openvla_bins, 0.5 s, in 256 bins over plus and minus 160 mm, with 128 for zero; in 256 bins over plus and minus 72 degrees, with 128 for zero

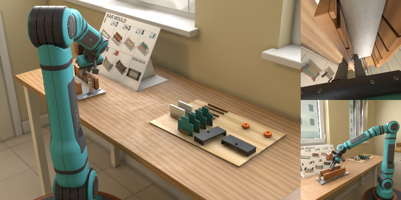R -300 -128 1937, -32 50 80, -82 27 -50, 16. Camera 1561, -3 -90 -43

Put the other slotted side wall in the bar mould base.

128 128 128 128 128 128 73
